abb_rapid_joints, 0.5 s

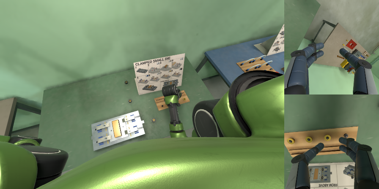R joints 7 -20 126 -38 -96 -107, 332 -316 82, 0 2 -100, -5 100 2, 38, tips 0 -29 145, 12 27 147, -12 27 146. L joints 66 44 112 -46 -102 -153, 208 778 483, -11 37 -92, -54 76 37, 40, tips 0 29 146, 12 -28 147, -12 -28 147. Torso joints 731. Base. Camera 92 -13 856, 42 -11 -90, -25 -97 0
T_ROB_R: MoveAbsJ [7.0,-19.7,125.8,-38.5,-96.4,-107.5], vmax, fine, tool0;
T_ROB_R: g_MoveTo 38.5;
T_ROB_R: Set_thumb [0.0,-28.5,145.1];
T_ROB_R: Set_index [11.5,26.9,146.8];
T_ROB_R: Set_middle [-11.5,27.2,146.3];
T_ROB_L: MoveAbsJ [65.8,43.6,112.3,-46.4,-102.5,-152.9], vmax, fine, tool0;
T_ROB_L: g_MoveTo 40.4;
T_ROB_L: Set_thumb [0.0,29.5,145.8];
T_ROB_L: Set_index [11.5,-28.0,146.6];
T_ROB_L: Set_middle [-11.5,-28.0,146.6];
Set_torso [731.3];
Set_base [0.0,0.0,0.0];

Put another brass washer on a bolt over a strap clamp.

T_ROB_R: MoveAbsJ [9.4,-18.6,121.9,-39.6,-94.8,-105.1], vmax, fine, tool0;
T_ROB_R: g_MoveTo 38.7;
T_ROB_R: Set_index [11.5,27.5,146.7];
T_ROB_R: Set_middle [-11.5,27.3,146.2];
T_ROB_L: MoveAbsJ [65.9,43.6,112.3,-46.4,-102.5,-152.9], vmax, fine, tool0;
T_ROB_L: g_MoveTo 40.2;
T_ROB_L: Set_middle [-11.5,-28.1,146.6];
